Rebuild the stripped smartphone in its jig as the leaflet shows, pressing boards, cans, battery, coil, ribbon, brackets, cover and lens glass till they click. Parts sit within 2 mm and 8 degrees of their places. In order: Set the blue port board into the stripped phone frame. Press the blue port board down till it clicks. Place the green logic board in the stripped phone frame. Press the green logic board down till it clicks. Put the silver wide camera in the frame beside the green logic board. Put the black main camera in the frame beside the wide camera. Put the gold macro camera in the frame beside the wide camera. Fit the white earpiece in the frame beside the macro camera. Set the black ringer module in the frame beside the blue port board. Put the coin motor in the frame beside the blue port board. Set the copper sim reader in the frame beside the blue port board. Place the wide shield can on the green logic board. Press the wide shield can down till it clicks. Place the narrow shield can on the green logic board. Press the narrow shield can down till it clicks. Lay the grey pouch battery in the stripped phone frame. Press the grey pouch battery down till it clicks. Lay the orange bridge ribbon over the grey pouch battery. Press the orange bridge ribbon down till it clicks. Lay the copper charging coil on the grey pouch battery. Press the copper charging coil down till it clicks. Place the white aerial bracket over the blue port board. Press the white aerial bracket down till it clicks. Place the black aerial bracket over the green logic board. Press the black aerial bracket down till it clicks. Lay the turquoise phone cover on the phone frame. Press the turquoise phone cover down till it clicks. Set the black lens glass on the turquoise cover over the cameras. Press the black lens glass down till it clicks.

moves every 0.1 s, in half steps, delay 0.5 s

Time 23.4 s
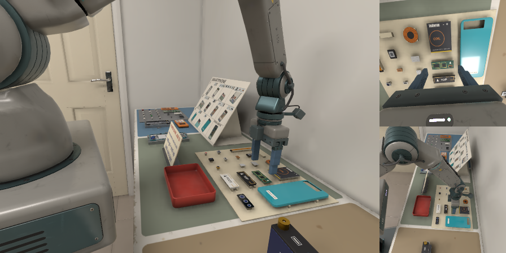C517 R554572379499600500525500403076e512444345

hold
R500520500
R499540498
R499540498
R500526500
R499514502
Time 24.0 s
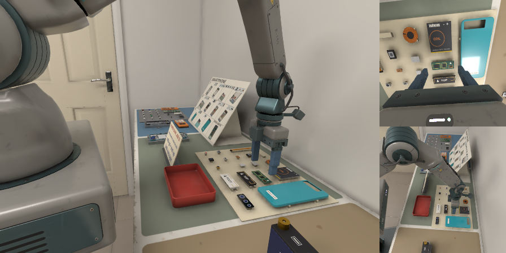C517 R554572379499600500525500403076e512444345

R500510500
R500504500
hold
R498500499500500500490
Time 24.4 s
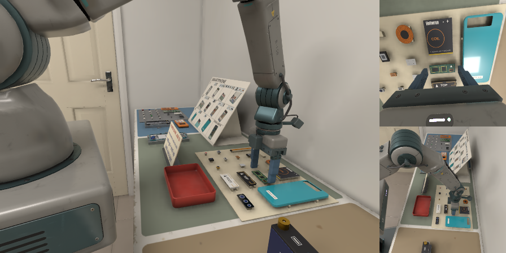C517 R554579379499600500525500403076e514449347

R500500500
hold
hold
hold
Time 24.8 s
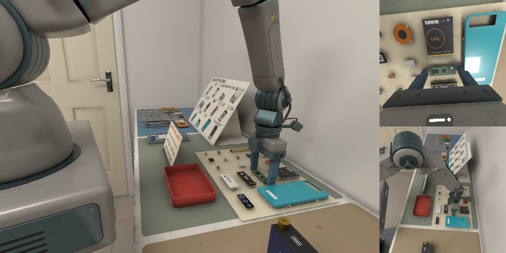C517 R554580379499600500525500403076e515450347

hold
R497472503
R491444512
R468440541
R446456568
R435470586500500500500
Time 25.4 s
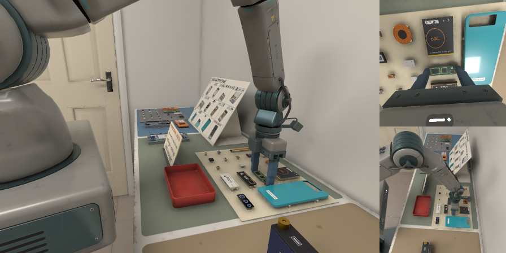C517 R554580379499600500525500403068e515450347

R433476587e460484547
R431480587e460488547
R430484589e458492549
R430486591e457496551
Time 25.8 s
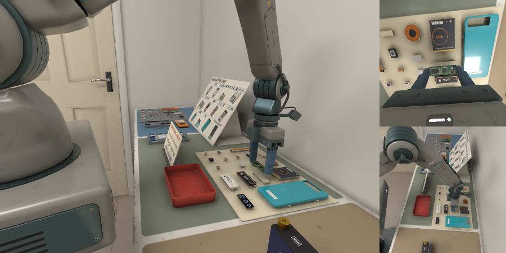C517 R549571385499600500525500403068e508442350

R432488589e457500551
R432492589e459506551
R430496589e459512551
R430502589e459518551
